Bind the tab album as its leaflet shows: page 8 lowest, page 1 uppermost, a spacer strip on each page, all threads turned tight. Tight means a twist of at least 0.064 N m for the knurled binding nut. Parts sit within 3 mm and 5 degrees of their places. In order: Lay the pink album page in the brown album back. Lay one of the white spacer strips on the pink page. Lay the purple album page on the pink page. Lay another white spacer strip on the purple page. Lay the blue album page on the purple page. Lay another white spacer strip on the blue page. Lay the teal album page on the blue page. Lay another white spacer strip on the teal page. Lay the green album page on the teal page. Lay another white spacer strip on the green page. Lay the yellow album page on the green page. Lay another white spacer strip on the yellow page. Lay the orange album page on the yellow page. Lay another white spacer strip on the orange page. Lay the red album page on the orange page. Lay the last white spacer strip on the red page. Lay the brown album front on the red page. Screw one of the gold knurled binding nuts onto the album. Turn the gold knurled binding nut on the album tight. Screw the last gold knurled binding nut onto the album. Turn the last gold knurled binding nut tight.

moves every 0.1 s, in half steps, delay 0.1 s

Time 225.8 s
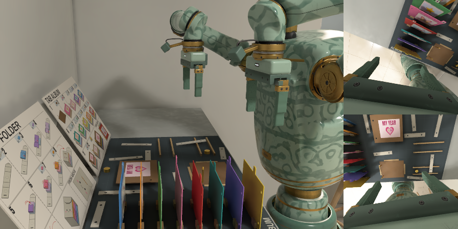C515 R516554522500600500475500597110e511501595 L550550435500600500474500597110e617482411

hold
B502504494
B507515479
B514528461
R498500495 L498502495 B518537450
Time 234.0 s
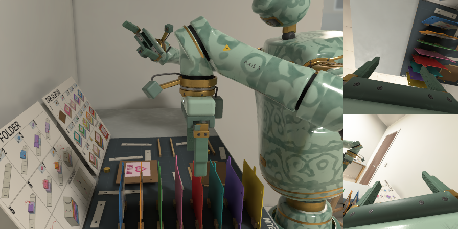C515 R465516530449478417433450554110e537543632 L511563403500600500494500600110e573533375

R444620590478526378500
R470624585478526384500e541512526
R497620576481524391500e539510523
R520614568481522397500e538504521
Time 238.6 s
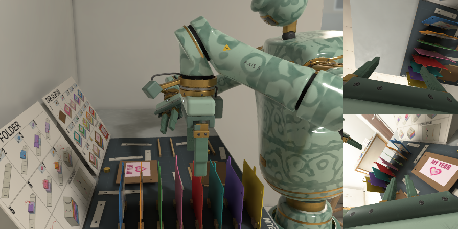C515 R497583503489548413417544535024e532575612 L511563403500600500494500600110e573533375

R517514405497464540500
R517514403497464540500
R515516405497466538500
R515520407498468534500
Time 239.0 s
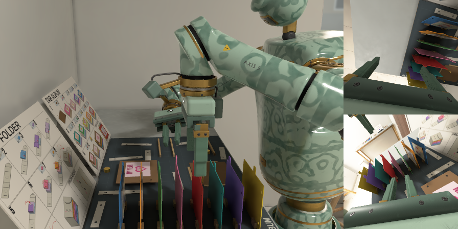C515 R501586479501544410401515507024e526580594 L511563403500600500494500600110e573533375

R514522411498474530500
R509522426499484520500
R506522442
R503518462
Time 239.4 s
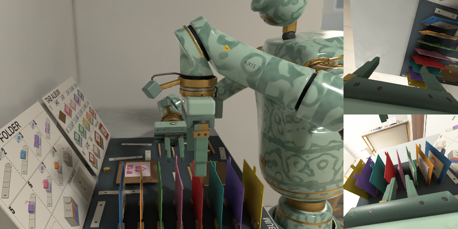C515 R503590464507544410400500493024e524583578 L511563403500600500494500600110e573533375

R502512478500500500500
R501506490
hold
hold
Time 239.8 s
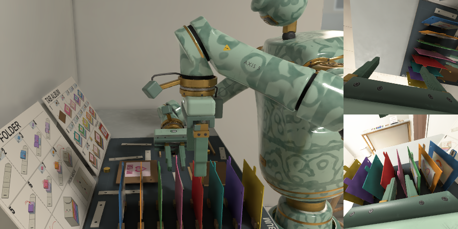C515 R503593459507543410400500493024e524583575 L511563403500600500494500600110e573533375

hold
hold
R500500500500500500476
hold
hold
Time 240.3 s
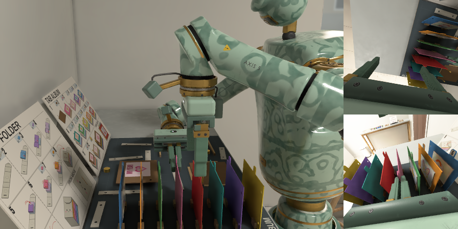C515 R503593459507544410400500493001e524583575 L511563403500600500494500600110e573533375

hold
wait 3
R504474502
R503448512
R499432548500500496500
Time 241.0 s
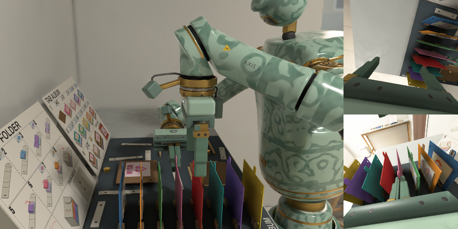C515 R503590460506544410400500493001e522581576 L511563403500600500494500600110e573533375

R494430586501500490500
R486442613501500484500
R479458623502500478500
R471478626502498470500
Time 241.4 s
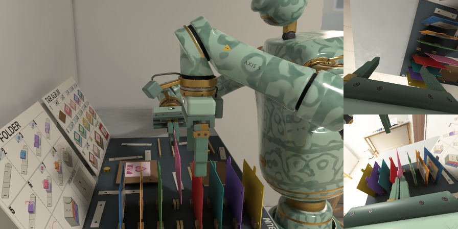C515 R501577478509544411401508494001e521574594 L511563403500600500494500600110e573533375

R469490624503500464500
R485500605505502456500
R508506583509504451500
R526512560512506445500
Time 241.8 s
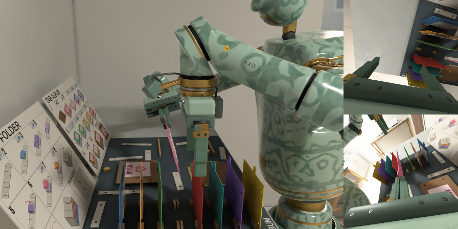C515 R497576502521542412407536495001e526569609 L511563403500600500494500600110e573533375

R535516547514506443500
R539518543514506443500
R539520541514506443500
R539522541514508445500
